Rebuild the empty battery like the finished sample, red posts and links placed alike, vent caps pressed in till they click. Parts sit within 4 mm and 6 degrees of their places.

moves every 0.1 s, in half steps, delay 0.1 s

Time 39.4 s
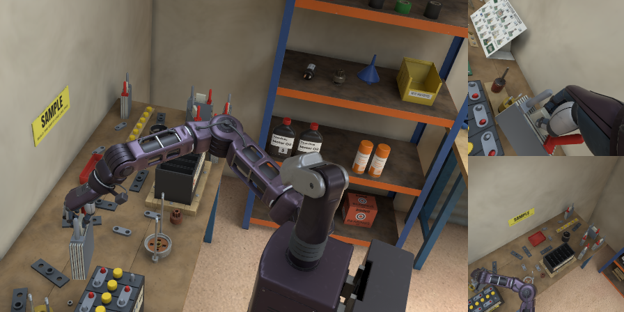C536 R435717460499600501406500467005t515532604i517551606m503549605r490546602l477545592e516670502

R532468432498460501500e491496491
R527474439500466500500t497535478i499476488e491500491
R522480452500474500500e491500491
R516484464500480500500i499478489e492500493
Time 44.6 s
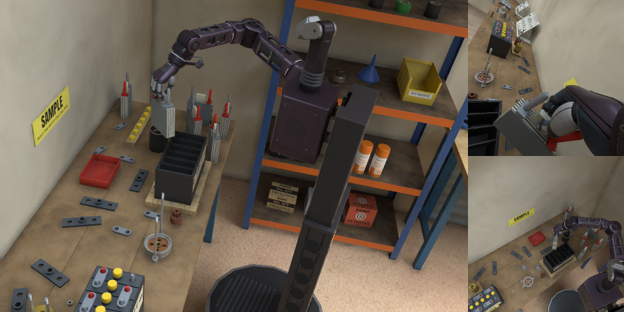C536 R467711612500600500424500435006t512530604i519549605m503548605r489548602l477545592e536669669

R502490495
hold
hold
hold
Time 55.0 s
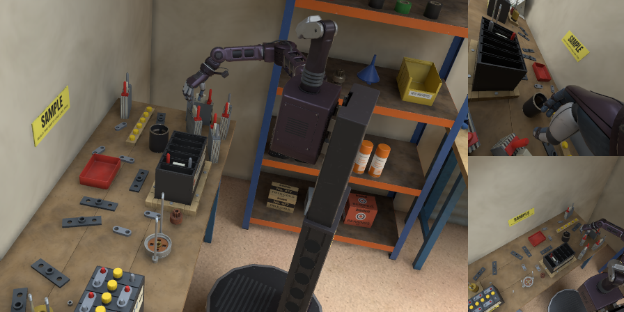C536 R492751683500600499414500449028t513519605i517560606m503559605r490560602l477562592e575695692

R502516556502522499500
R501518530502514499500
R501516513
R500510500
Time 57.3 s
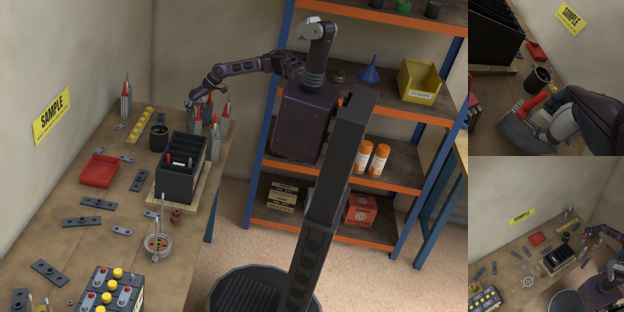C536 R494773693500600500407500463026t513520605i517559606m503559605r490559602l476561592e575704691

Rt500505500i500494500m500495500r500495500l501494500
Rt500505500i500494500m500495500r500495500l501494500
Rt500505500i500494500m500495500r500495500l500494500
Rt500505500i500498500m500494500r500494500l500494500
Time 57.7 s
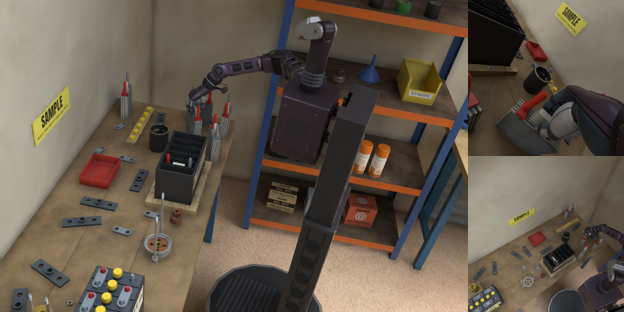C536 R494773693500600500407500463012t513527605i517551606m503552606r490552602l477554592e575704691

Rt500502499i500496499m500499499r500492500l500493500
Rt502516494i500489496m501496498r500494499
Rt504530484i499482492m501493495r501495498
Rt506539476i498478489m501490495r501493497
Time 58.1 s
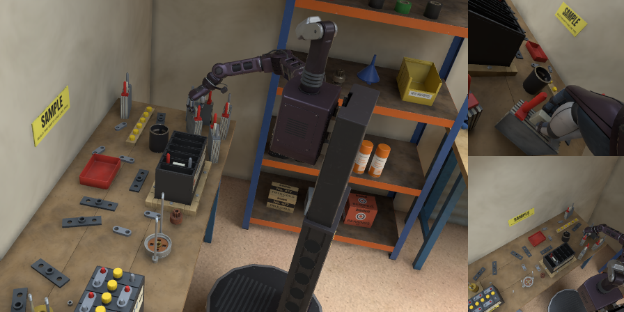C536 R494772693500600500407500463009t513528605i518549606m503549605r489548603l477546592e575704691

hold
Rt505537478i498478489r501492497
R501494497
R501488497r501492496
R501480497
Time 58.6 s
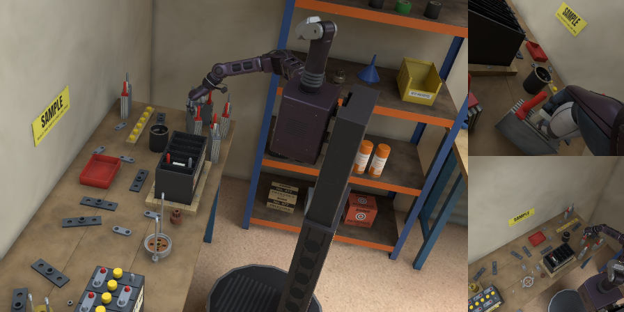C536 R494773694500600500407500463006t513530604i519548606m504549605r489548603l477545592e575704691

R501464497
R500442496
R500424496t504537477i498477488r501495498
R500402496
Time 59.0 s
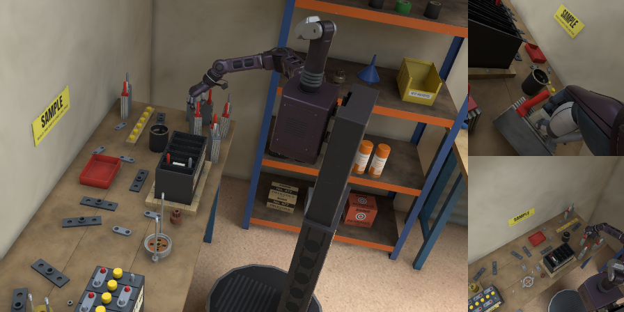C536 R494767694500600500407500463006t515530604i518549606m504548605r489546602l477545592e576702692

R501394497e517456508
R500388496e516458506
R502398495e511464504
R502408495t502535478i499475487e508468503
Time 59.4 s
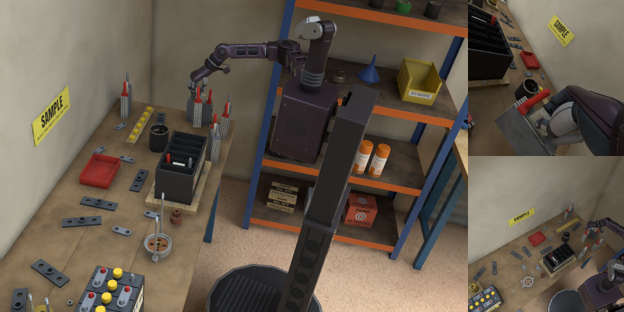C536 R494748694500600500407500463005t515531604i517550606m504548605r490545602l477545592e579695693

R503428496e501474502
R501446497e503482501
R501464497e500488500
Re500494500
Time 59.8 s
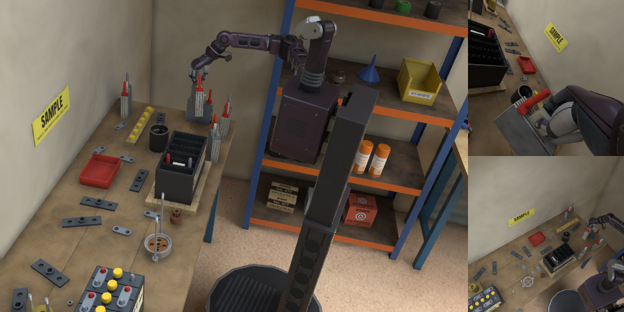C536 R494736694500600500407500463006t515531604i518550606m504548605r490545602l477545592e580690694

R502488495
Rt501536478
hold
hold
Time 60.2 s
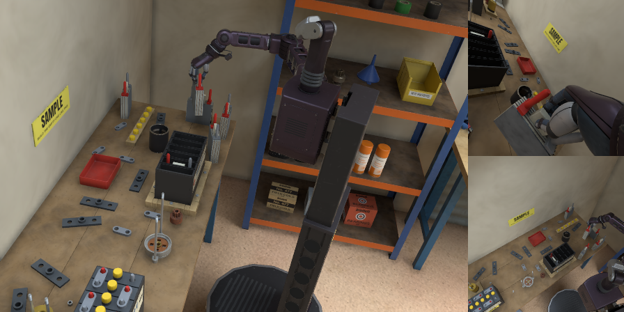C536 R494736694500600500407500463006t515531604i518550606m504548605r490545602l477545592e580689694

hold
hold
R502490495
Rt500535478m500492496
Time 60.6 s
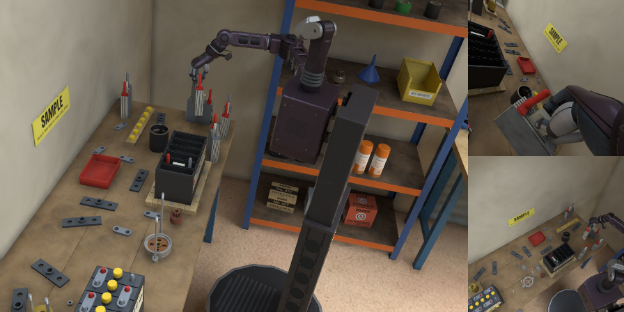C536 R494736694500600500407500463006t515531604i518550606m504548605r490545602l477545592e580689694

hold
hold
R502486495
R502474495e500480500
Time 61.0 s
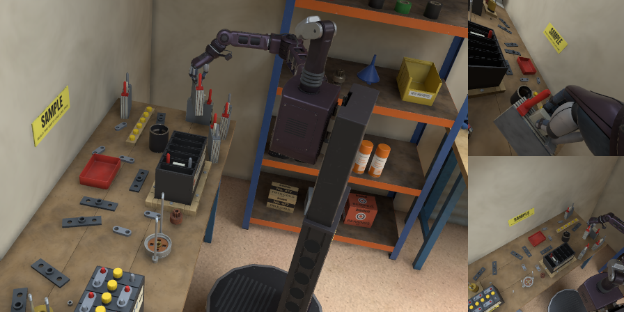C536 R494736694500600500407500463006t515531604i518550606m504548605r490546602l477545592e580689694

R502456495e500462500
R503440496e500448500
R502434495e502448499
R503432496e500448500
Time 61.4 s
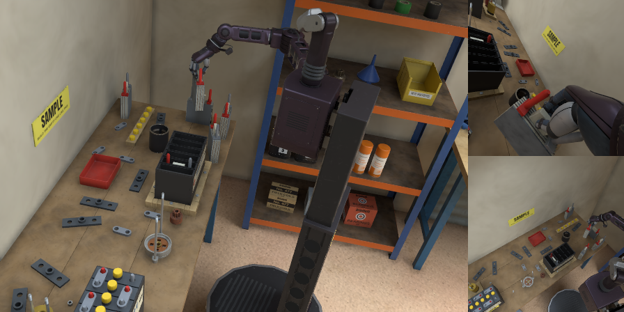C536 R494728694500600500407500463006t515531604i518550606m504548605r490546602l477545592e580683694

R502442495e500452500
R503456496e500456500
Rt499535478e500474500
hold
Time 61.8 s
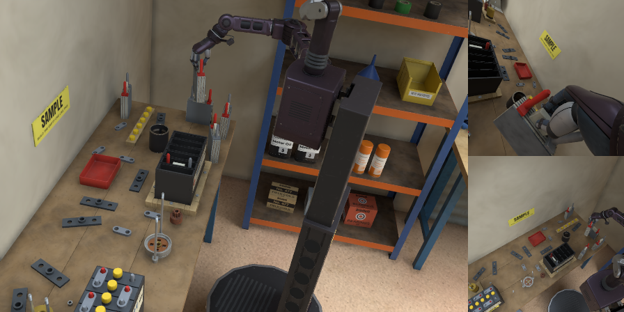C536 R494720694500600500407500463006t515531604i518550606m504548605r490546602l477545592e580674694

R502494495
hold
hold
R503488492
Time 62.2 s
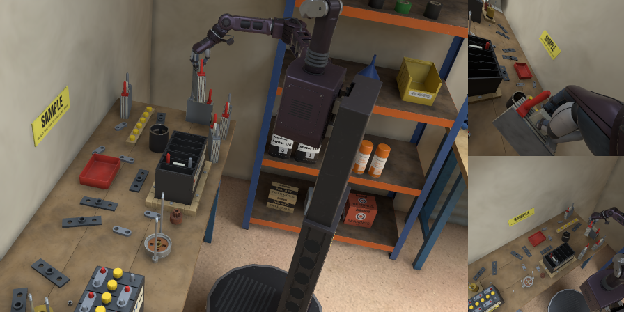C536 R494720694500600500407500463006t513531604i518550606m504549605r490547602l477545592e580673694

R501486484501496502500
R500484471501492502500
R497480451500486500500
R495478432500482500500
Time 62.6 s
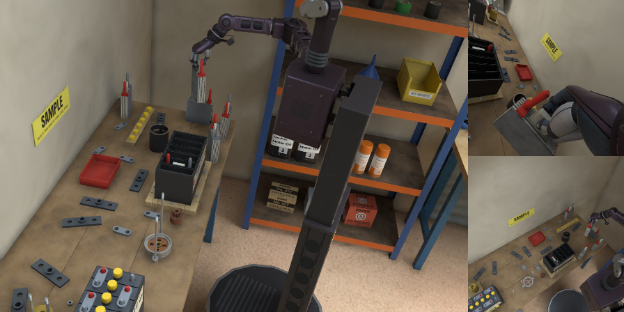C536 R493719691499600500408499460006t513531604i518550606m504549605r490547602l477545592e580673694

R493476410500474500500
R493476395500470500500e476494496
R490478385500466500500t500535479r501493497e468490493
R490482381500466500500e458490491
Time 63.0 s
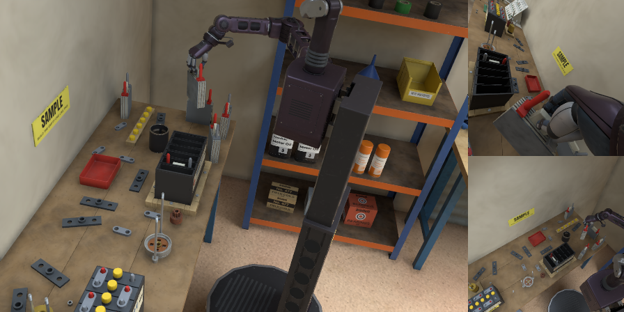C536 R492716674500600500417500445006t513531604i518550606m504549605r490547602l477545592e577672693

R490486379500464500500e453496489
R490486379500466500500e446492483
R490488379500464500500e440494480
R492488380500466500500e439498478
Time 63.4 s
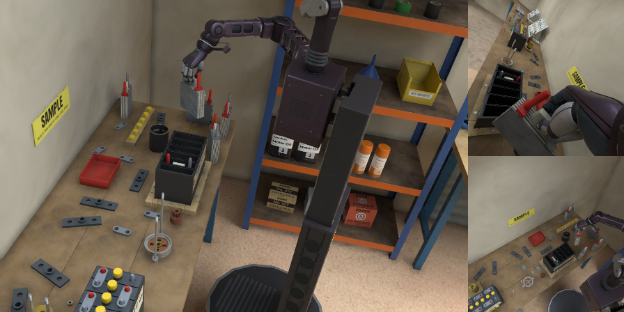C536 R489715651500600500432500427006t513531604i518550606m504549605r490547602l477545592e568671691

R492488380498466501500e436498472
R491490378498466501500e428494465
R490496381500464500500e422500457
R490494379500464500500e422500451
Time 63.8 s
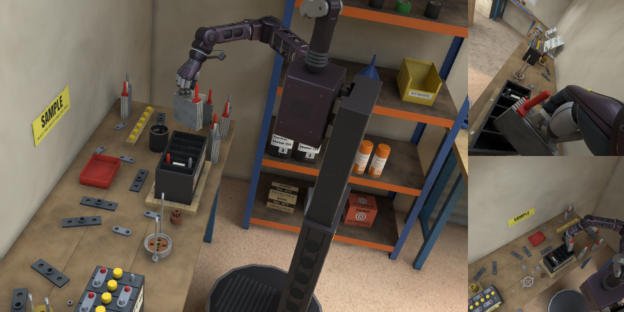C536 R487715628500600500451500413006t513531604i518550606m504549605r490547602l477545592e555671685

R490496379500464500500e421506444
R490500381500466500500
R490504385498466501500e427506435
R494512392498468501500e435512431
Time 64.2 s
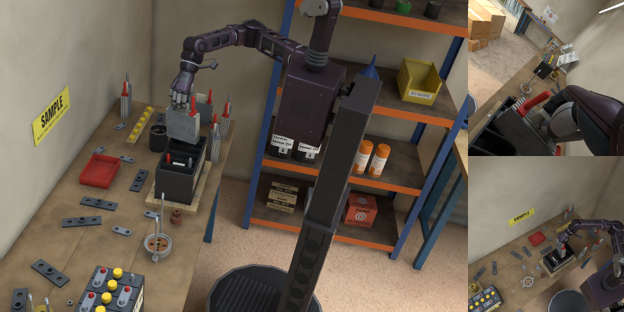C536 R485716605500600500474500404006t513531604i518549606m504549605r490547602l477545592e539672674

R493516406501470502500e445516435
R496522420501474502500e454522440
R497524437501478502500e465518450
R499524456500484500500e475518461
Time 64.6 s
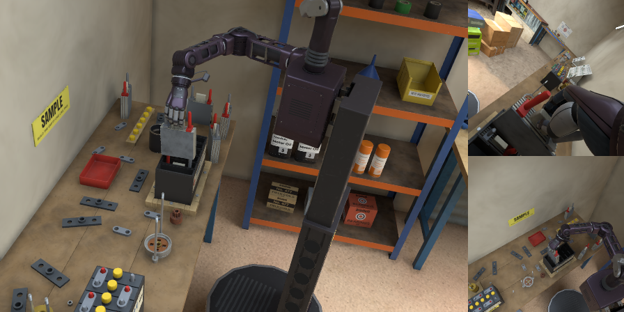C536 R483721588500600500493500400006t513531604i518549606m504549605r490547602l477545592e527675661

R501518473500490500500e487514477
R502514486498494501500e495512489
R502506495e498506496
Rt501535479i498475487m500492497e500498500
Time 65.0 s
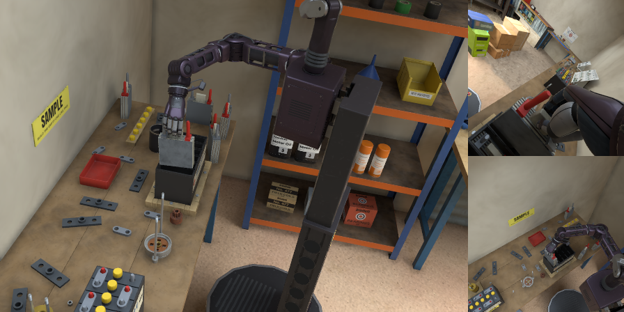C536 R482726583500600499500499400006t513531604i518549606m504549605r490547602l477545592e524679656

hold
R503492496
hold
hold
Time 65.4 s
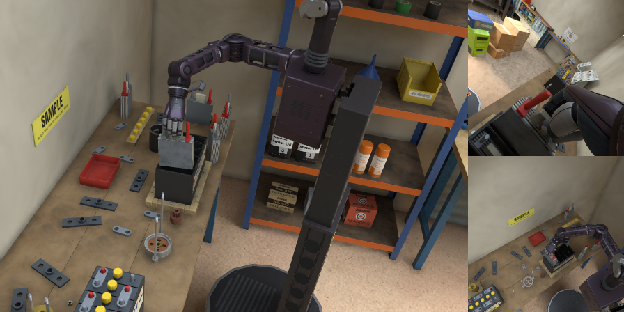C536 R482727583500600499500499400006t513531604i518550606m503549605r490547602l477545592e524679656

hold
hold
R504492500
hold
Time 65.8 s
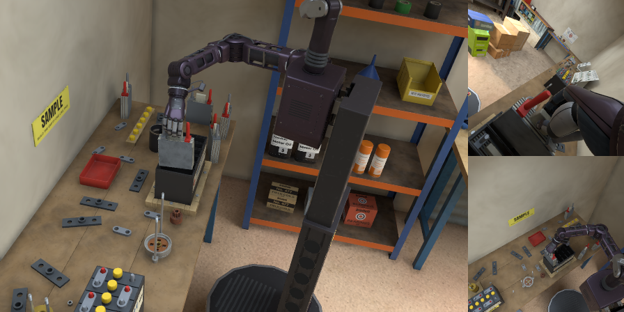C536 R482727583500600499500499400006t513531604i518550606m503549605r490547602l477545592e524679656

hold
hold
R505502497503502501500
R509512496504504500500
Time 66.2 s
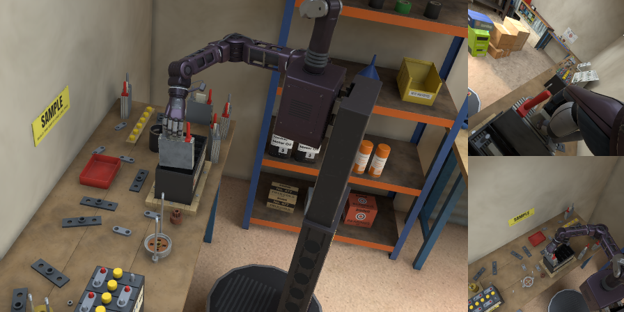C536 R483727583500600499500499400006t513531604i518550606m503549605r490547602l477545592e524679656

R509520496
R505518496500502500500
R496510497
R493500499
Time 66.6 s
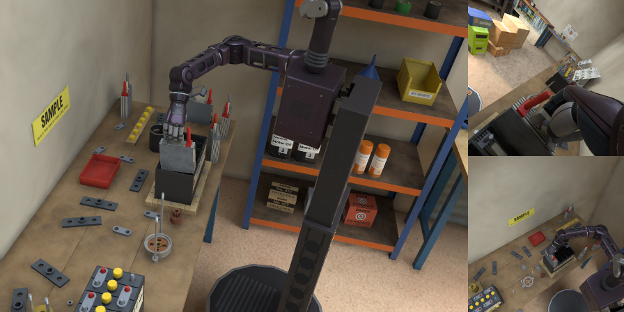C536 R483732583500600500498500400006t513531604i518550606m503549605r490547602l477545592e524681656

R491496500
R491496500
R493496499
R495498498
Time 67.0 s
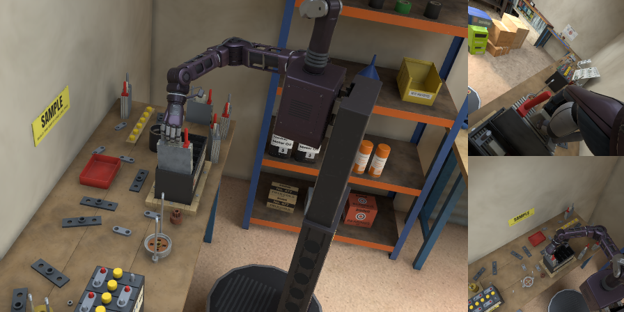C536 R481733583500600500498500400006t513531604i518550606m503549605r490547602l477545592e524683655

R499506498
R504514498
hold
R504500498
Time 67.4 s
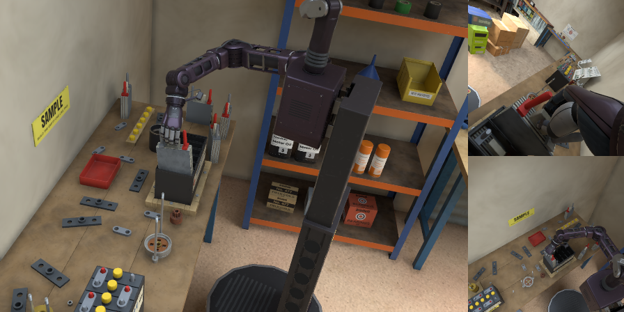C536 R481736583500600500498500400006t513531604i518550606m503549606r490547602l477545592e524684654

hold
hold
R508500498
R515510499
R521528501e505512506
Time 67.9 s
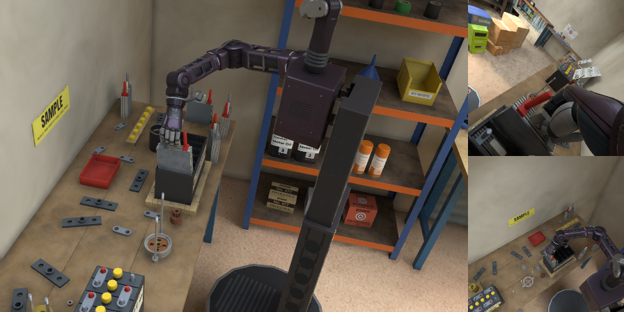C536 R481737583500600500497500400006t513531604i518550606m503549606r490547602l477545592e524685655

R521542501e507520506
R518562500e509536500
R513574499e507544492
R508578498e504544485
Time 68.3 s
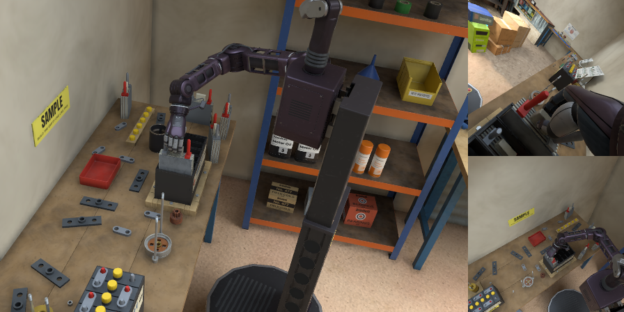C536 R485748584500600500498500400006t513531604i518550606m503549605r490547602l477545592e526692655

R504570498e503540483
R504556500e504534485
R503538501e500524487
R504518500
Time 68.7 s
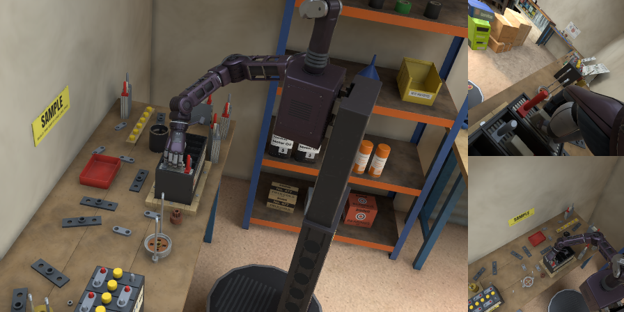C536 R485761584500600500498500400006t513531604i518550606m503549605r490547602l477545592e527698653

hold
hold
hold
Rt499529485i499478490m500494497r501494497
R503494501502500499500t498524489i499481492m500495498r501495498
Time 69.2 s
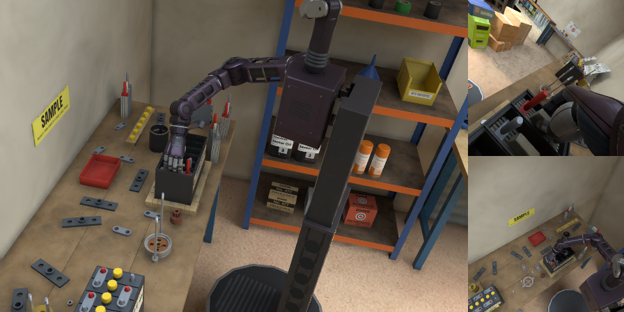C536 R485764584499600500497500400006t513531604i518550606m503548605r490547602l477545592e528700652

Rt498521491i499483493m500496498
Rt498519492i501484493m501497498r501496498
Rt498517493m501497499
Rt498516494i501485494m500498499r500496498
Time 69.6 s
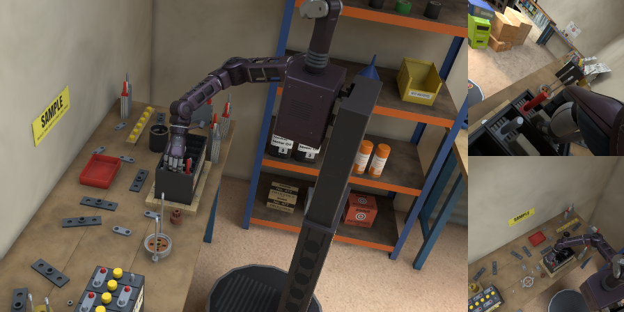C536 R485764584500600500497500400007t511530604i517550606m503549605r490547602l477545592e527700652

Rt499515494i498486494r500497499
Rt505513495i498492497m500495498r499501500l500499500
R504506498t506506498m501496498r499502501
Rt504495504i500504503m500496500r499498501
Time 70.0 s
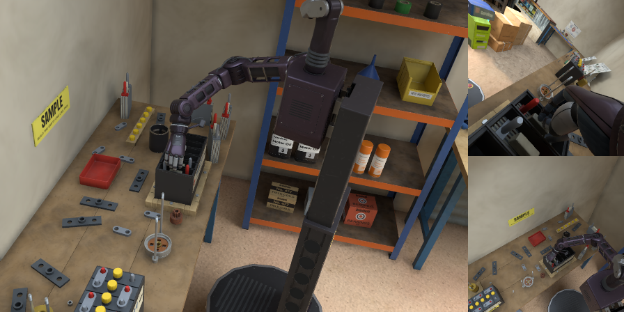C536 R485763584500600500497500400000t509540601i517540602m503547605r490545601l477544592e527699652

Rt503495504i500502503m500496501
Rt503497503i500501502
Rt504500500m500498499
R501490497t503500500i500500499m500500499r500501500l500501500
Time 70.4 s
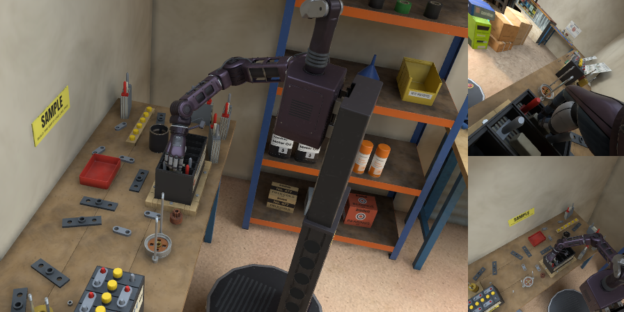C536 R485764584500600500497500400000t510536604i518543606m503545606r489542602l477544592e527700652

R501476497t502496500i500506500m500504499r500505501l500505500
R499458498t502491501i500511501m500508500r500510501l499510500
R501446497t502490500i500510500m500508500r500510500l500508500
R496442506500508500500t501489500i500509500m500509500l500507500
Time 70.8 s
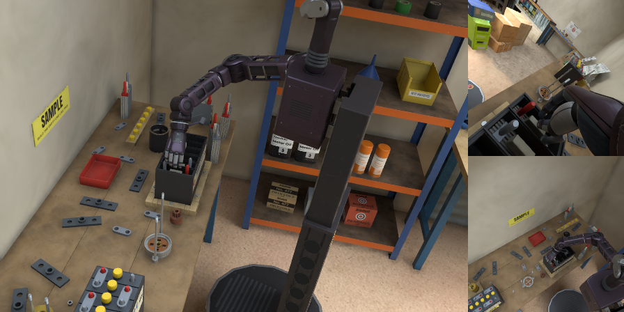C536 R485759584500600501497501400006t512531604i518550606m503550605r489549603l476550592e527698653

R489448523500524500500t500490500i500508499m500509500r500509500l500509500
R478458539500536500500l501508500e511460537
R474468552500542500500i500504500r500506500l500507500
R472478557500542500500
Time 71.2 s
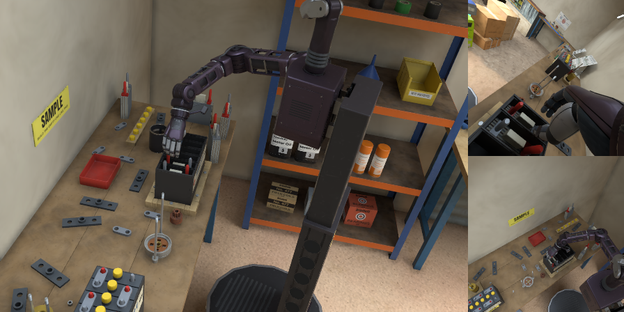C536 R482749589500600501481501402026t513520604i518559605m503559605r489559602l477560592e528691658

R473484559500542500500
R475488560500542500500
R477490559500542500500
R478490561500542500500
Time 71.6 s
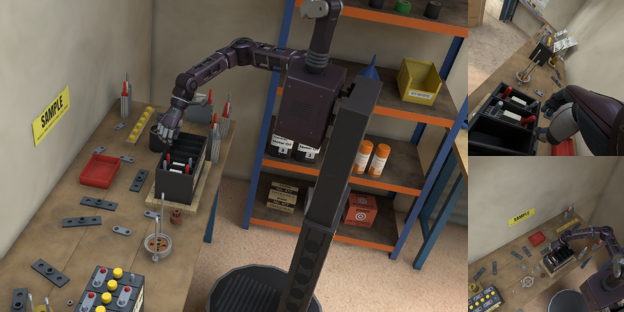C536 R477746602500600500454500411028t513519604i518560605m503560605r489560602l477562592e532686666

R479490563500542500500
R482492566502542499500e521482526
R484494565502542499500e523478527
R486494564500542500500
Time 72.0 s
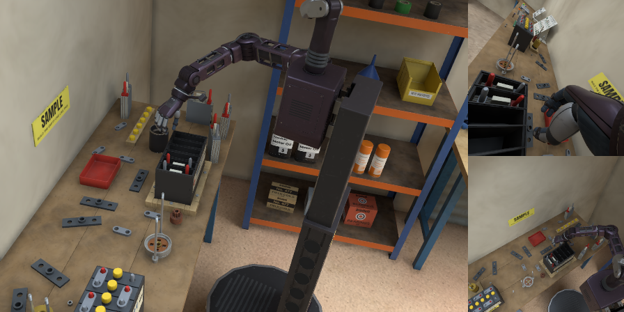C536 R473745614501600500431501428028t513519604i518560605m503560605r489560602l477562592e537684671

R486494564501542502500
R489494565501542502500
R491496566502542499500
R494498567500542500500
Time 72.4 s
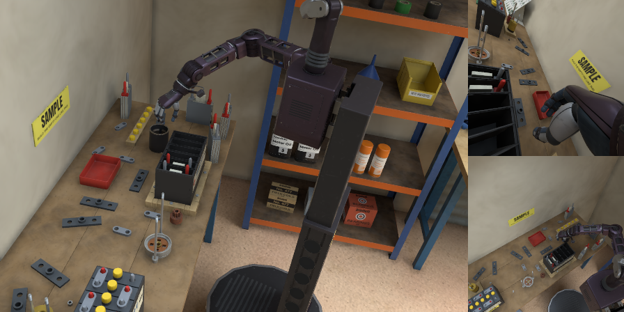C536 R470744628500600500413500450028t513519604i518560605m503560605r489560602l477562592e541681676

R497498568502542499500
R498498567501542502500
R500496566500542500500
R500498566500542500500
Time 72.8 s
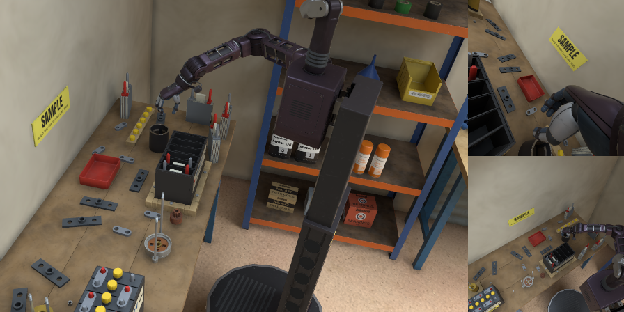C536 R469743641500600500403500477028t513519604i518560605m503560605r489560602l477562592e546681680

R503498567502542499500
R505500566503542501500e522496514
R506498565503542501500
R507498552500534500500
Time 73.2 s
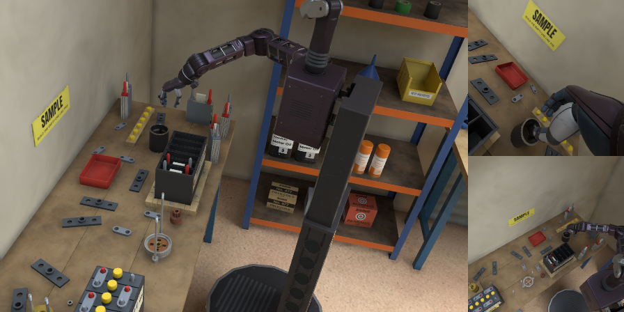C536 R470743655501600500400501505028t513519604i518560605m503560605r489560602l477562592e551682683

R506498526500518500500
R503500505
hold
hold
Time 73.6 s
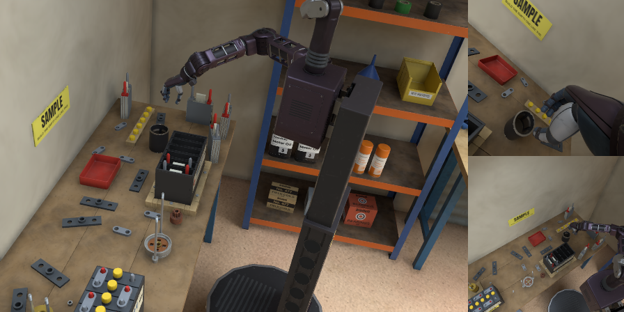C536 R470743660500600500401501517028t513519604i518560605m503560605r489560602l477562592e553682684

hold
hold
R505498524500516500500
R510500549500532500500
R514500567500542500500
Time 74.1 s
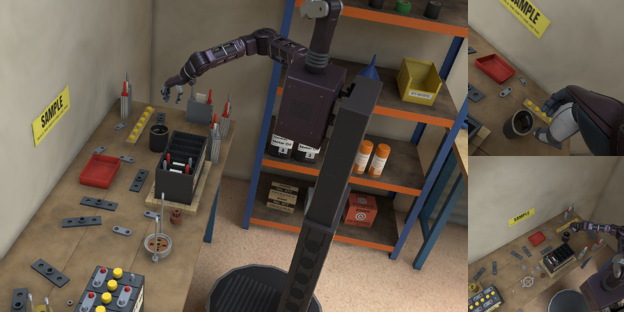C536 R471743663501600500403501523028t513519604i518560605m503560605r489560602l477562592e553682684

R515500566500542500500
R517500565502542499500
R519502564502542499500
R521502563502542499500e511496506
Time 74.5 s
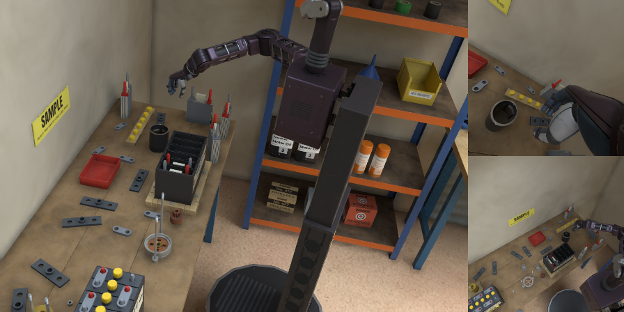C536 R473744677501600500413501549028t513519604i518560605m503560605r489560602l477562592e556683686

R523502562500542500500e511496506
R523502564500542500500e509496505
R526504561500542500500
R527504562502542499500
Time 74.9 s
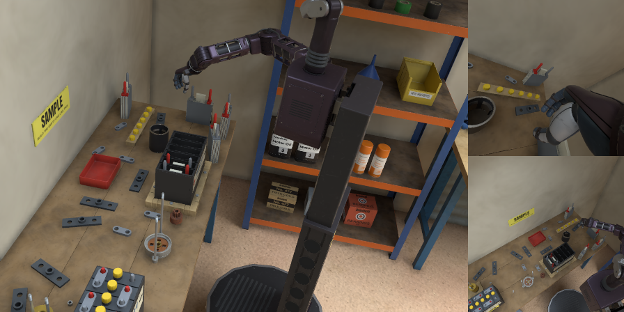C536 R478745690501600499430501572028t513519604i518560605m503560605r489560602l477562592e558683687

R528504560502542499500
R531506561502542499500
R533506560501542502500
R534508559501542502500
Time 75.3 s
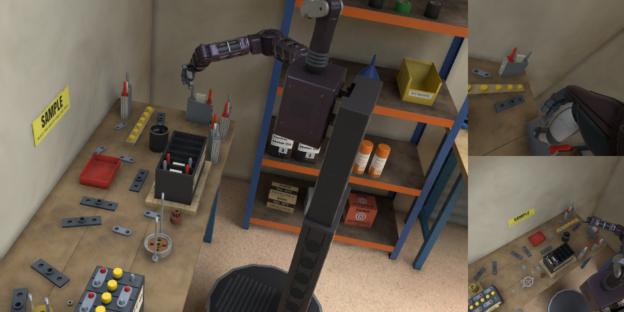C536 R483746702501600499454501589028t513519604i518560605m503560605r489560602l477562592e560683687

R535508556502542499500
R536508554502542499500
R536510554502542499500e495502498
R538514553500542500500
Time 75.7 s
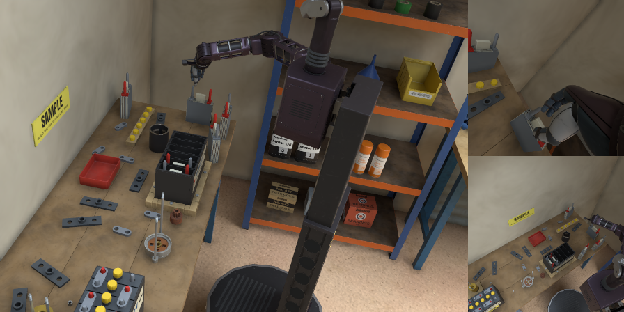C536 R490748713500600499480501598028t513519604i518560605m503560605r489560602l477562592e561685687

R539518550500542500500
R535524541500538500500
R529528533502534499500
R515522517502520499500
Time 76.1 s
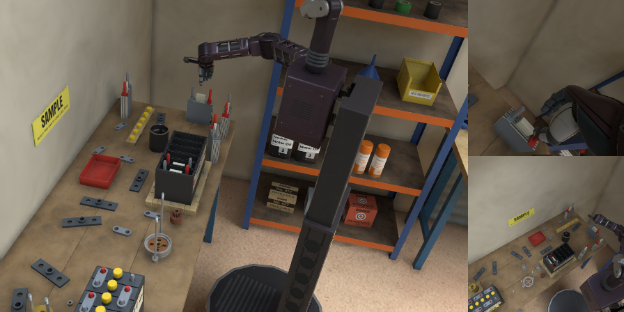C536 R497752723500600499507501600028t513519604i518560605m503560605r489560602l477562592e560687686

R506516504
R501508497
hold
R501500497
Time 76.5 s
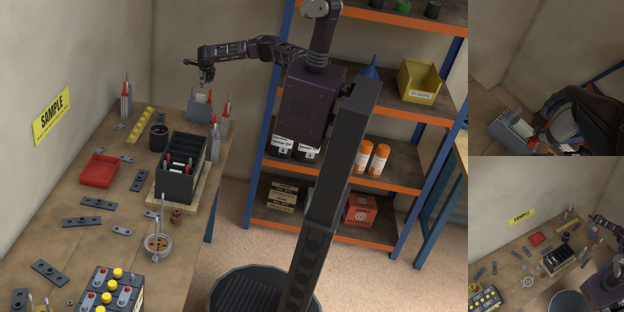C536 R498755725500600499514501599028t513519604i518560605m503560605r489560602l477562592e558689685

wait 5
R500498496
hold
hold
hold
R496516495500502500500
R491534495503502501500
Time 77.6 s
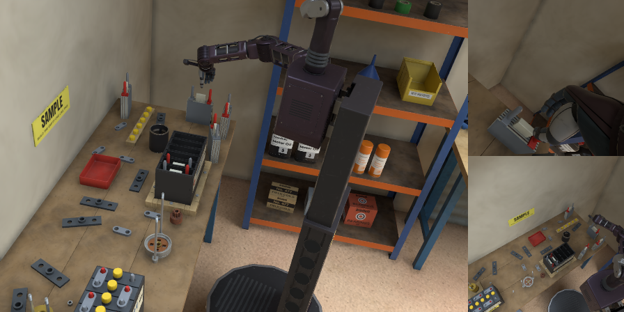C536 R498756725500600499513501599028t513519604i518560605m503560605r489560602l477562592e558689685

R489550494
R491552495
R496550495
R498544496
